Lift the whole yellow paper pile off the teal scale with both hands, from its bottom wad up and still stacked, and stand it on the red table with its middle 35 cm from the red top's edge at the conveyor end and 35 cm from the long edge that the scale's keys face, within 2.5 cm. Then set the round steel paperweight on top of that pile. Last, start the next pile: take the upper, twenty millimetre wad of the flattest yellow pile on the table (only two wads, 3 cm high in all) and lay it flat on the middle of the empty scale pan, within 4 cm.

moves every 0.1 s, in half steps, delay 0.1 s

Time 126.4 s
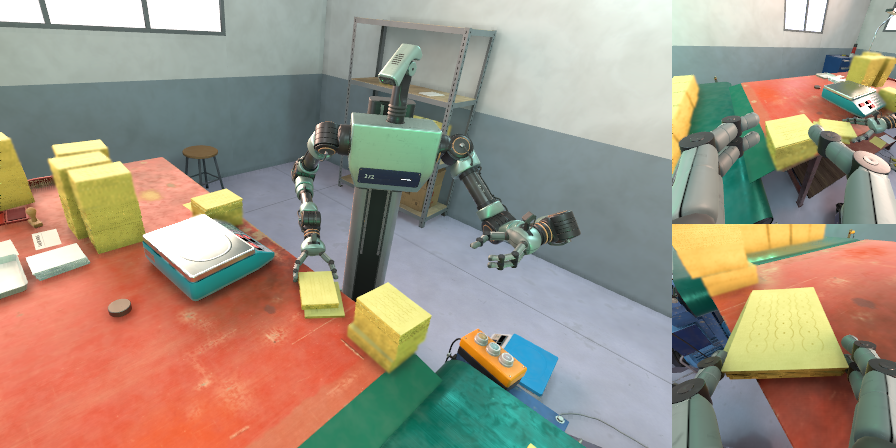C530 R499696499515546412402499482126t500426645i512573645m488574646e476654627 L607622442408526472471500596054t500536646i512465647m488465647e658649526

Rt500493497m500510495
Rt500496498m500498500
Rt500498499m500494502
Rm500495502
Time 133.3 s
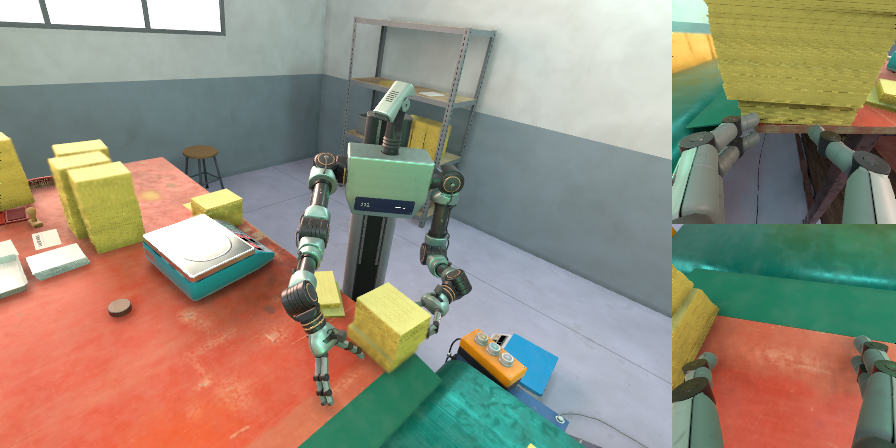C530 R522696399554576465446500416126t500418641i512581642m488582642e495652499 L574696448426524437435500576054t500536646i512465647m488465647e619706561

hold
L501500502
R502500503 L501500502500498500500
R505504504501500502500 L497502499
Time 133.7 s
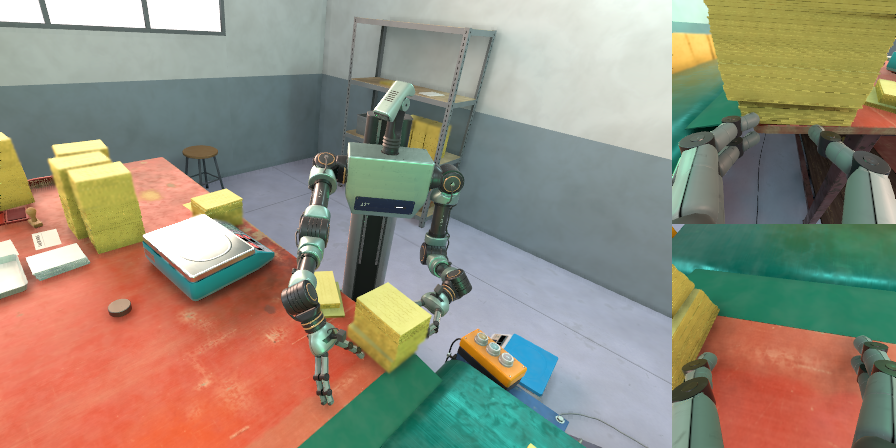C530 R522695399554576465446500416126t500418641i512581642m488582642e495652499 L575696448426524437435500576054t500536646i512465647m488465647e619706561

R509506506 L493502497
R512502511 L488500493
R515500516 L483500489
R516498518 L480498487
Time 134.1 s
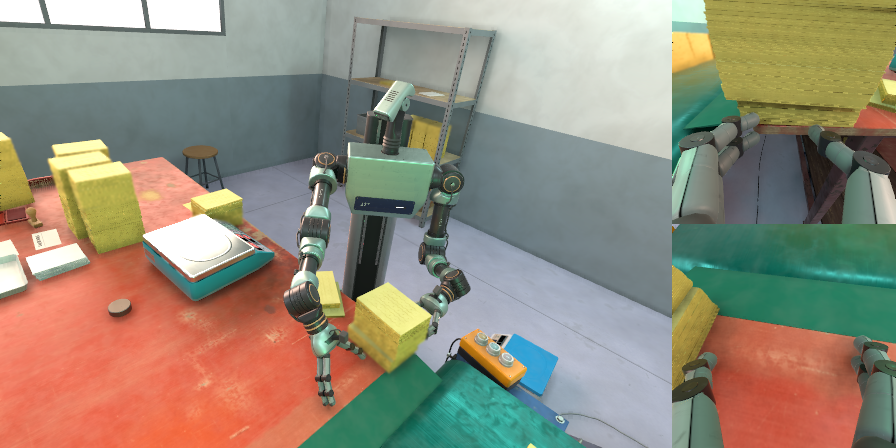C530 R524697400554577465446500416126t500418641i512581642m488582642e496653500 L573697447427524436434500575054t500536646i512465647m488465647e617706561

R514498517 L480498487
R509498518500502500500 L483498489
R504498517500506500500 L486498490
R497498514500508500500 L486498490500502500500
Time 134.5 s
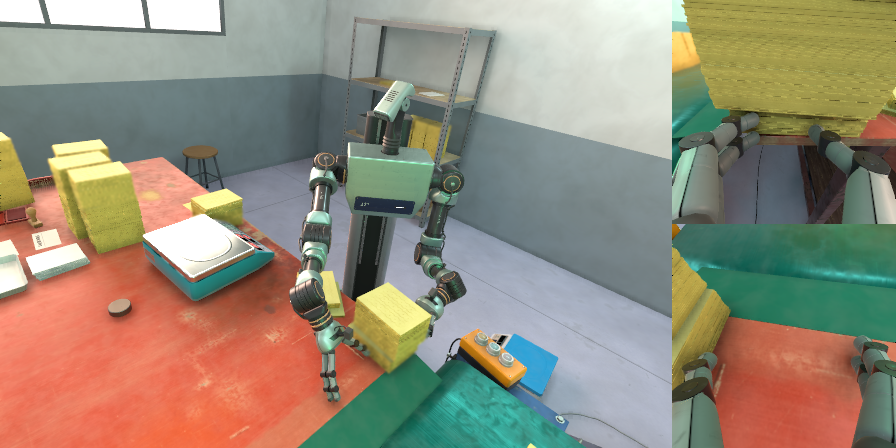C530 R527697403553577465445500416126t500418642i512581642m488582642e498661503 L569697444427524436434500575054t500536646i512465647m488465647e612705558

R490498514500510500500 L482498488500506500500
R478500514500512500500t500495497 L476498485500512500500
R468500514503514501500 L471498481500514500500i500503500
R461502513503516501500t500492496 L469498477500516500500i500504501
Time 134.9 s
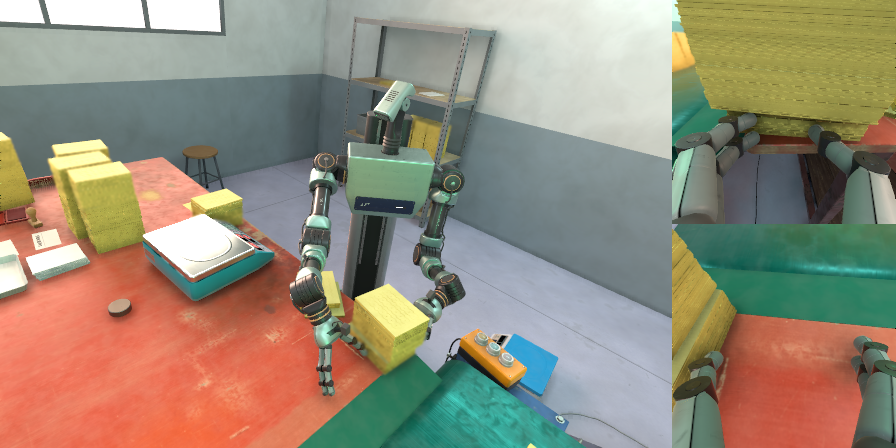C530 R523696405550577461440499420126t500423644i512581642m488582642e497667506 L566697442425524438437500577055t500536645i512462646m488465647e610704555

R457500514501518502500t500490495 L466498477500520500500
R452500514501516502500t500489495 L463498476500522500500i500504501
R449500514503516501500t500488494 L459498474500524500500i500504500
R447500513503516501500t500488494 L456498473500524500500
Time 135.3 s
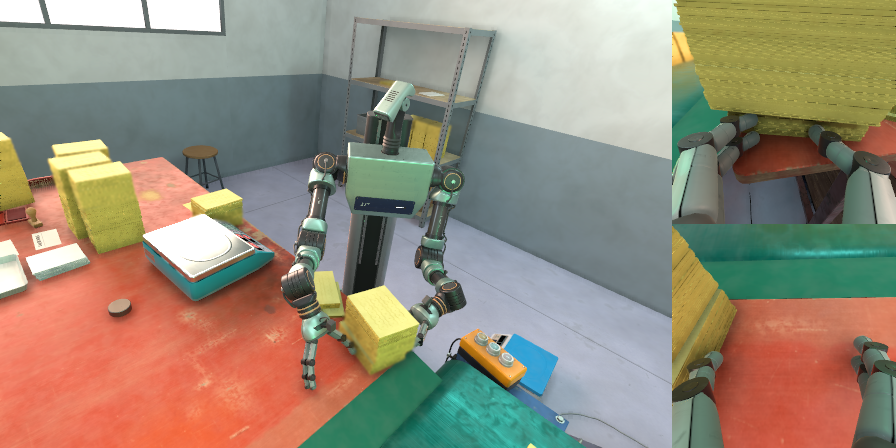C530 R513696407545578456430499428126t500423643i512581642m488582642e492672510 L560697437418524449447500585055t500536645i512464647m488465647e610701545

R447498513503514501500t500488493 L452498474500524500500
R444498513503514501500t500488493 L450498475500522500500i500503500
R444498513503512501500t500488493 L447498477500520500500
R444496513503510501500t500488494 L444498479499518498500
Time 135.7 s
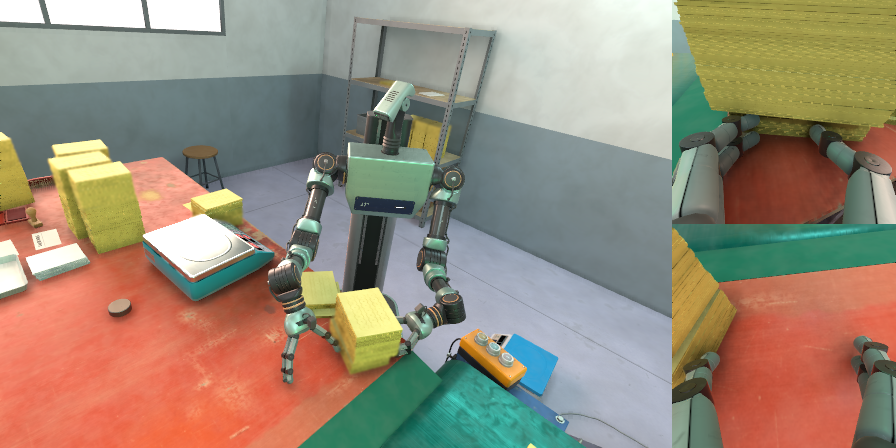C530 R501697409538579453423500437126t500419641i512581642m488582642e486674513 L551697432410524464463500593055t500537645i512466647m488465647e608694532

R443496511504510502500 L442498480499518498500i500501500
R444496510 L441498483502516499500t500498500
R446496509503504501500 L438498485502512499500
R447496506 L437498488500510500500t500497500i500499500
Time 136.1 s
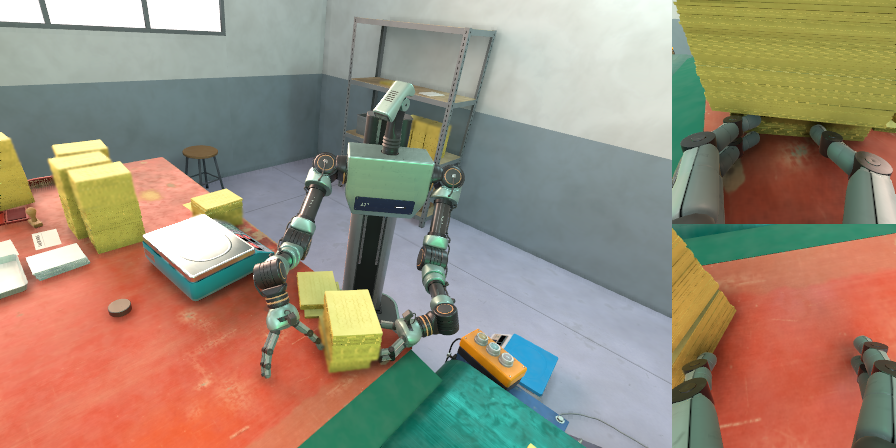C530 R487697411534581452419499442126t500417641i512581642m488582642e479674514 L540697428406524477476500597055t500538645i512467647m488465647e604685521

R448496505503502501500 L440498492500508500500
R450496504503500501500t500492495 L439498494500506500500
R453496504504496499500 L440498496500504500500t500497500i500499500
R453496504504496499500 L441498498500502500500i500498500
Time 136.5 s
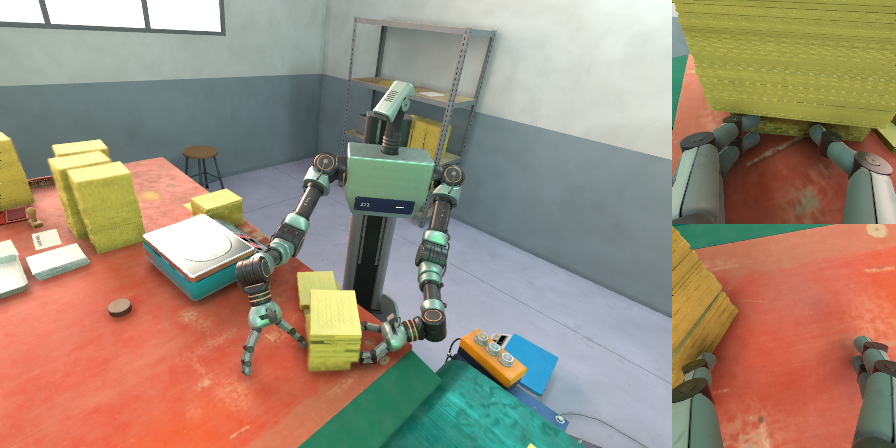C530 R475697412532582453418499443126t500416641i512581642m488582642e473671515 L528697426404524484483500599054t500537645i512466646m488465647e600676514

R457496504503496501500 L445498500499502498500
R463496502501494502500 L452498503
R469498501503494501500t500493495 L456498502500498500500t500497501m500499500
R473498499503494501500t500493496 L461498502
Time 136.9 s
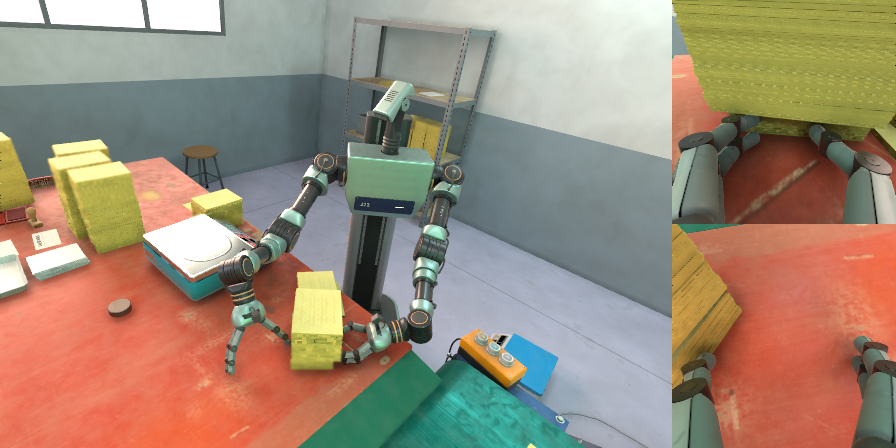C530 R465696412533583455420499440126t500416641i512581642m488582642e468665513 L518697425404525487487500599054t500537645i512465646m488465647e595668509

R478498500502494499500t500493496 L467498505
R489498502500496500500 L476498504
R497496502t500494496 L485498503t500497500
R502498503 L491498504
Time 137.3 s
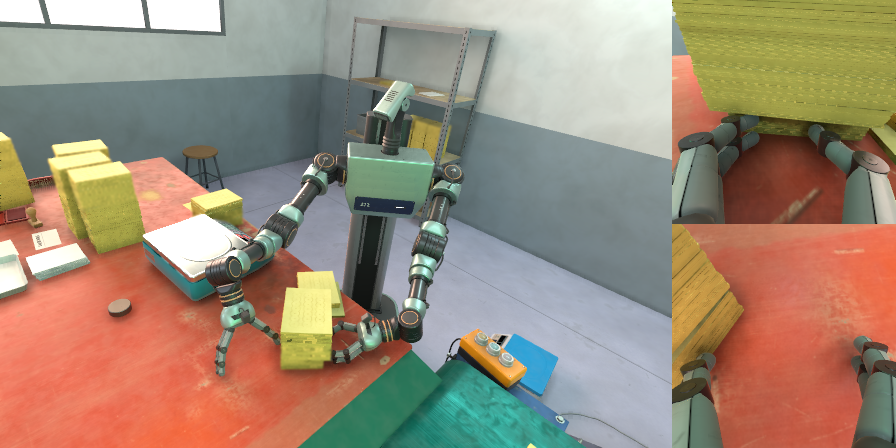C530 R460696411534584458422500437126t500417641i512581642m488582642e466660511 L512697426404525487487500599054t500536646i512465646m488464647e593662507

R504498502t500494496
Rt500494497 Lm500501500
Lt500498500i500501500
hold
Rt500494497 L498498504
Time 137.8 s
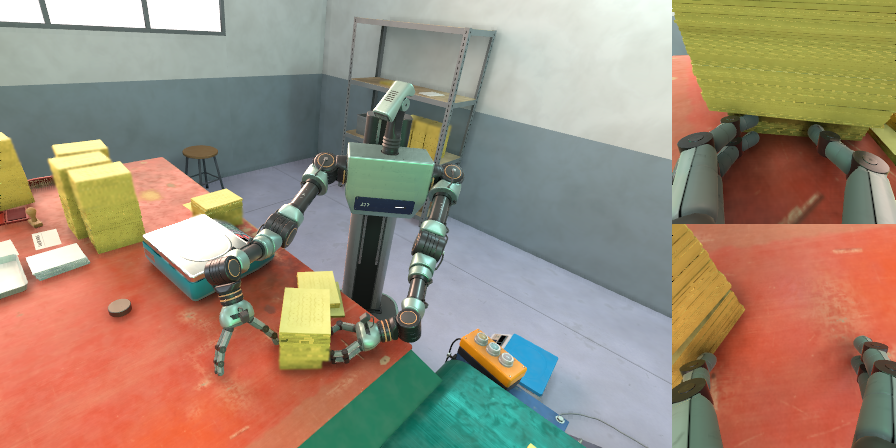C530 R459696411534584458422500437126t500417641i512581642m488582642e466659511 L511697426404525487486500599054t500536646i512464646m488465647e592662506

R504496502 L502498503
R499492503 L510496505t500499500
R494486502 L524494508
R489478502500500500500 L543492510
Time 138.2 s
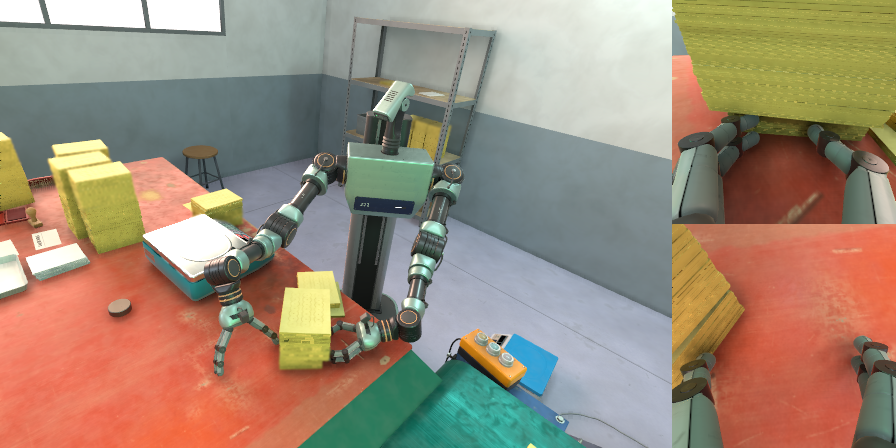C530 R459696411534584458423500437126t500415640i512581642m488582642e466659511 L512697426404525487486500599053t500535646i512465646m488465647e592664508

R485474503500498500500t500500501 L559488514498498501500t500501500
R486468504501496502500t500504502 L571484518498496501500
R491462508501494502500t500506503 L582482520501494502500
R497452509501490502500 L593476523501494502500t500501500
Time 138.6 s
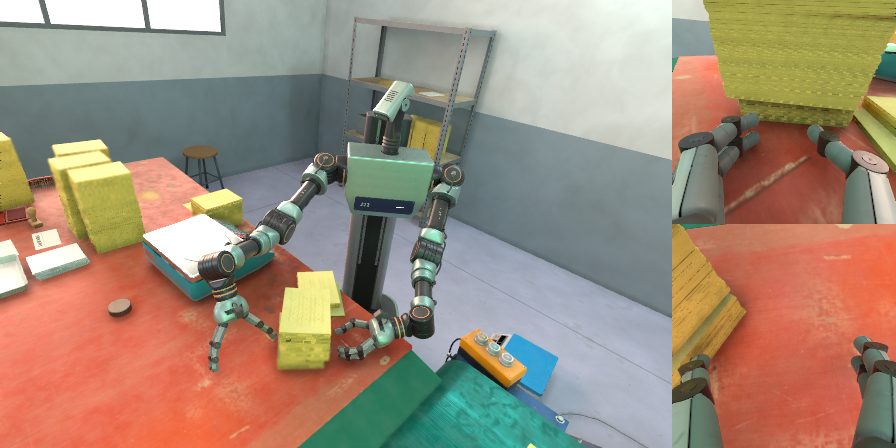C530 R456692411535584459424500436126t500413639i512581642m488582642e465655509 L523695428404525484484501599053t500535646i512465646m488465647e596677515

R502446513504486502500 L602474524498496501500
R504444514504484502500 L605472525498496501500
R507450515502484503500 L606472527501494502500
R508460512502486503500 L603474526501494502500
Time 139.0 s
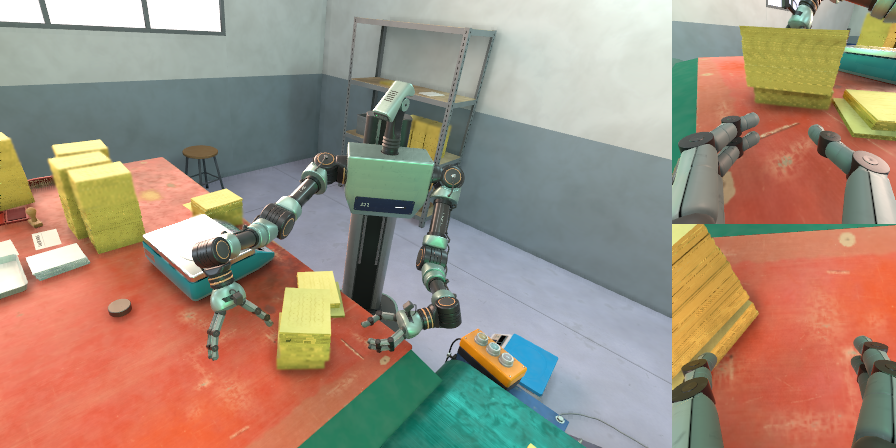C530 R455681413537585464430500429126t500417641i512581642m488582642e464647507 L544690433405525480480500598054t500536646i512465646m488465647e606687523

R507470510 L606474527498494501500
R505482508503496501500 L605474525498494501500
R503492505 L603474523500494500500
R504496502500498500500 L603474523501494502500
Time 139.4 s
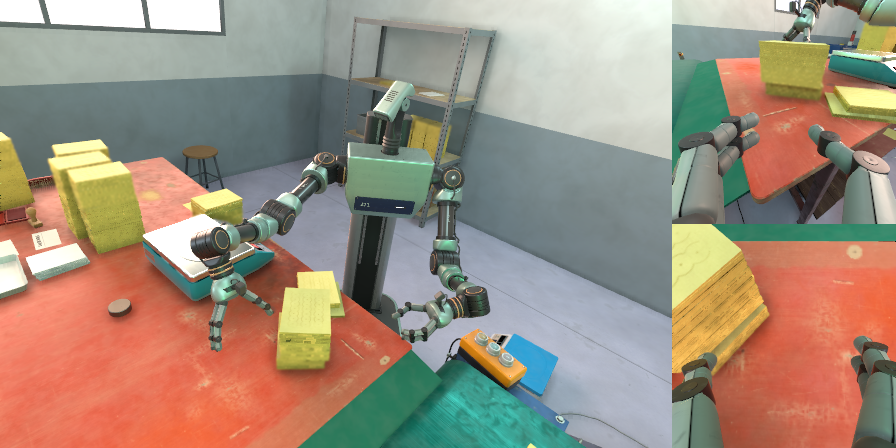C530 R456675415538587468435501424126t500417641i512581642m488582642e464643506 L566685438406524475475501597054t500536646i512465646m488465647e622693529

R502498503 L606474527501494502500
L605474525498494501500
L600474526498494501500
L595476524
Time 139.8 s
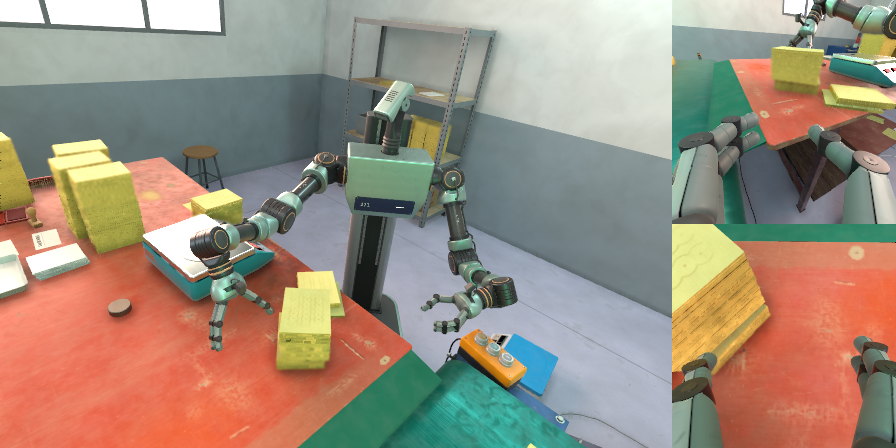C530 R456675415539587468436501423126t500417641i512581642m488582642e464642505 L588680443407524471470500595054t500536646i512465646m488465647e642693535

L584480522500496500500
L568482516500496500500
L545488511
L526492507498498501500
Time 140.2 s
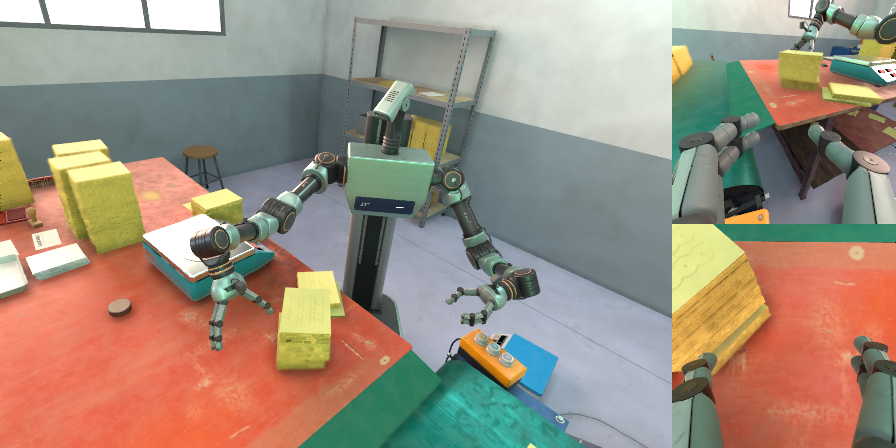C530 R457675415539587468436501423126t500417641i512581642m488582642e464642505 L606676447408524468467500594054t500536646i512465646m488465647e660687541

L509496503
hold
hold
hold
hold
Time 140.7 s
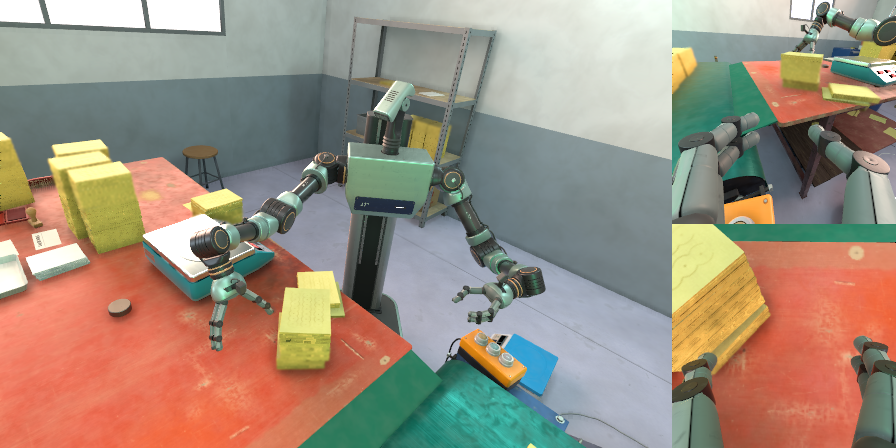C530 R457675415539587468436501424126t500417641i512581642m488582642e464642505 L610675448409524467466501594054t500536646i512465646m488465647e663686543

R501498502
hold
L501498502
R502498503
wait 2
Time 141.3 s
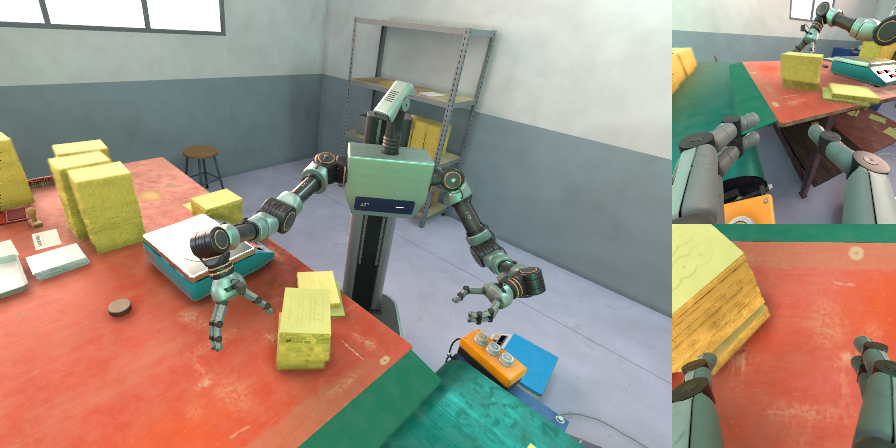C530 R457675415539587468436501424126t500417641i512581642m488582642e465642505 L610675448409524467466501594054t500536646i512465646m488465647e663686543

R501490504e502490499 L499492503e498492497
R499476503e502476499 L499476503e498478497
R499458503e502460499 L501460504e498464497
R502446503e501450497 L502448503e498456494
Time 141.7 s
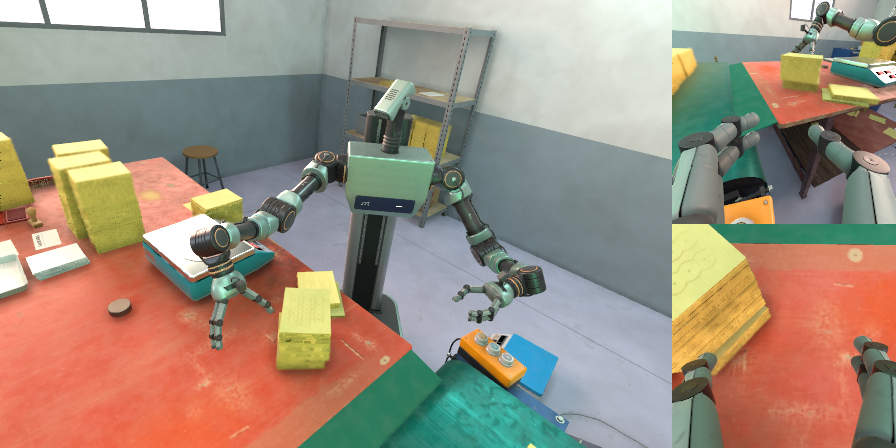C530 R457673415539587468436501424126t500417641i512581642m488582642e465640505 L610673448409524467466501594054t500536646i512465646m488465647e663684543

R502444503e501448497 L501446502e498454494
R502452503e502452499 L499452503e497458495
R501460504e502456499 L499458503e495460496
R499468503e502460499 L499466503e494462499
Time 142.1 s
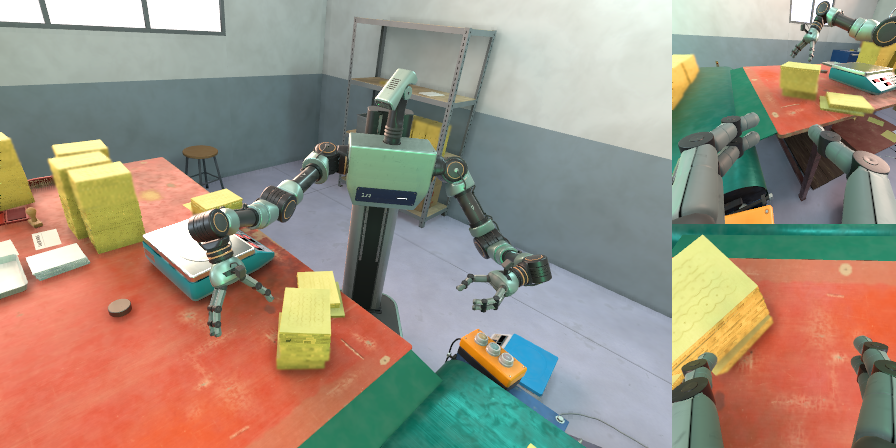C530 R457662415539587468436501424126t500417641i512581642m488582642e465630505 L610662448409524467466501594054t500536646i512465646m488465647e663675542

R499482503e500472500 L501480502e493472500
hold
hold
hold
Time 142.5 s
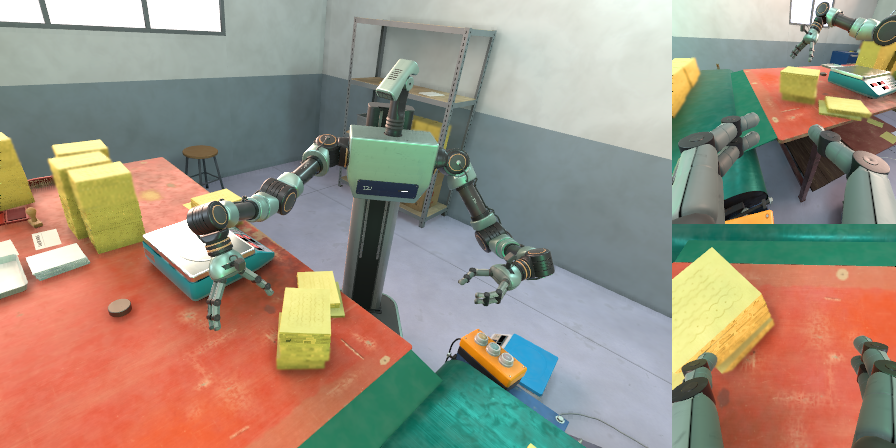C530 R457658415539587468436501424126t500417641i512581642m488582642e465625505 L610658448409524467466501594054t500536646i512465646m488465647e663669543

hold
R512494504500504500500
R528496506500506500500
R552498507501510502500 L499498503
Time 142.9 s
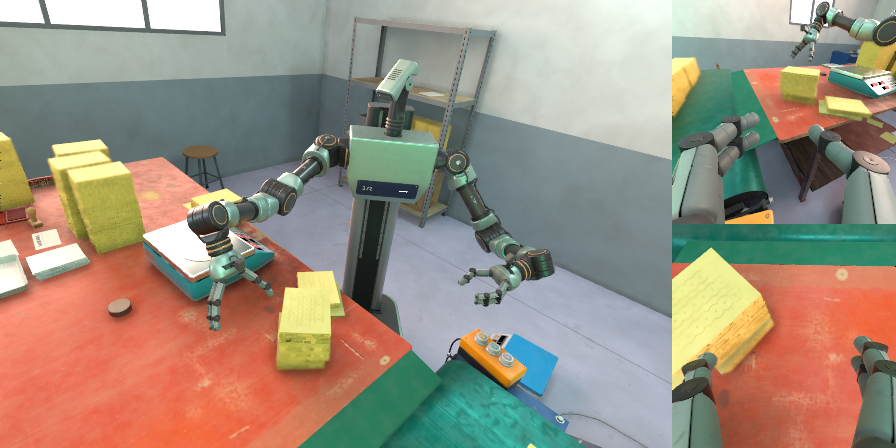C530 R457658415538587468435501424126t500417641i512581642m488582642e465626505 L610658448409524467466501594054t500536646i512465646m488465647e663669543

R572496508504516502500
R592496509504520502500
R605496511504522502500
R609496513504522502500
